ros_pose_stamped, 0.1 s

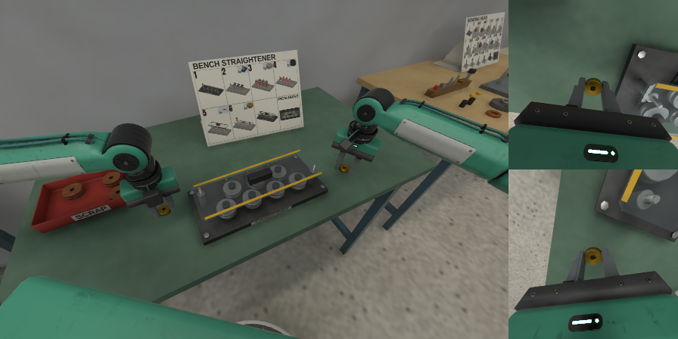R 625 -172 67, 0 1 -100, 40 92 1, 29. L 379 301 66, -1 0 -100, 60 -80 -1, 29. Camera 133 16 525, 68 13 -72, 19 -98 0
right_pose: {position: {x: 0.6251, y: -0.1723, z: 0.0668}, orientation: {x: 0.203, y: 0.979, z: 0.005, w: 0.001}}
right_gripper: {position: 0.0287}
left_pose: {position: {x: 0.3787, y: 0.3012, z: 0.0663}, orientation: {x: -0.948, y: -0.318, z: 0.002, w: 0.003}}
left_gripper: {position: 0.0286}

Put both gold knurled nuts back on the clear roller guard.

right_pose: {position: {x: 0.6255, y: -0.1719, z: 0.0685}, orientation: {x: 0.203, y: 0.979, z: 0.005, w: 0.000}}
right_gripper: {position: 0.0147}
left_pose: {position: {x: 0.3791, y: 0.3006, z: 0.0675}, orientation: {x: -0.948, y: -0.318, z: 0.003, w: 0.002}}
left_gripper: {position: 0.0148}
